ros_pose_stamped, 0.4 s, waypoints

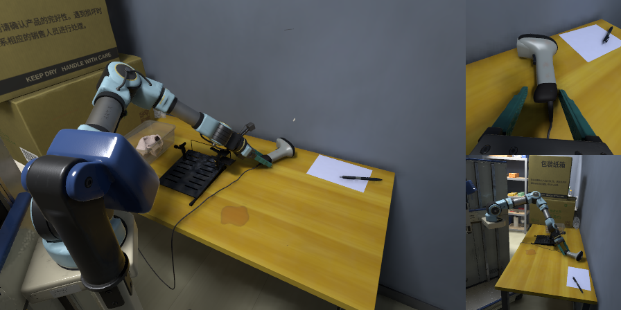R 563 -680 21, 8 -73 -68, -99 -12 1, 62. Camera -304 -325 695, 79 -21 -57, -27 -96 -3
pose: {position: {x: 0.5630, y: -0.6800, z: 0.0207}, orientation: {x: 0.689, y: -0.605, z: 0.296, w: 0.268}}
gripper: {position: 0.0617}

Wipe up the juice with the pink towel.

pose: {position: {x: 0.5655, y: -0.6726, z: 0.0934}, orientation: {x: 0.696, y: -0.599, z: 0.295, w: 0.265}}
